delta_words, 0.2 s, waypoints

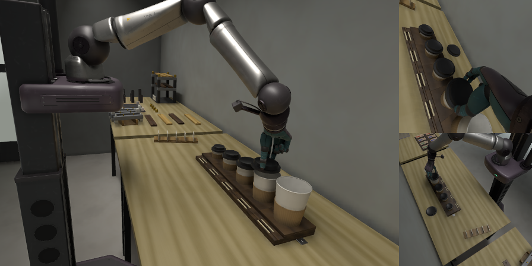R 231 293 688, 0 100 0, 50 0 87, 71, tips 15 4 124, 24 90 125, 6 89 125, -9 41 64, -21 39 59. Base. Camera 448, 2 30 95, 100 -7 0

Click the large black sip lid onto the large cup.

R right 8 down 10 near 2 tipaway 0 close 4t500502500i500498500m500498500r500500499l500500500 B500500500
